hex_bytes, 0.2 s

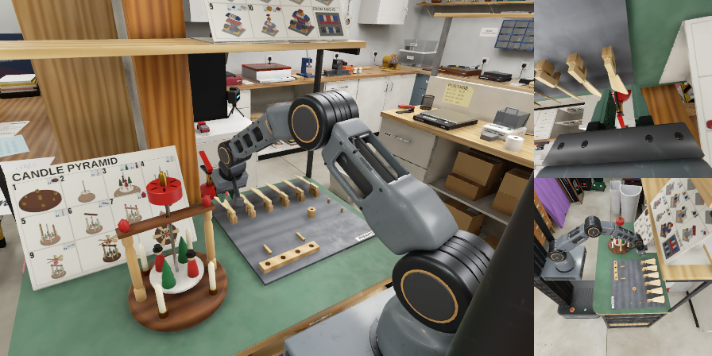R -118 499 829, -20 92 33, -86 0 -52, 27. Base. Camera 622, 1 47 88, 100 -2 0

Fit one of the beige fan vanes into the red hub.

81373798E800800800B5F800800800
